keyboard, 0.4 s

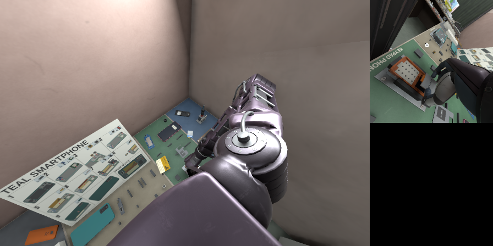R 34 671 162, -9 99 8, -73 -1 -68, 19, tips 13 16 91, 14 57 91, 6 37 57, -8 35 51, -18 34 46. Base. Camera 709, 0 84 55, 100 0 0

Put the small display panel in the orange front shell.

> d1 f1 x3
